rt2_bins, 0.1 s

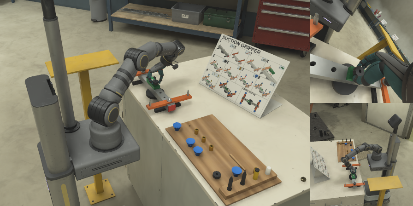R 428 285 984, 0 0 -100, -91 42 0, 24, tips 13 20 104, 20 57 105, 5 57 105. Base. Camera -215 -1050 1885, 35 74 -57, 90 -43 1

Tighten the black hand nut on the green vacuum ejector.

0 128 128 128 128 128 88 224 128 128 128 128 128 128 128 128 128 128 128 128
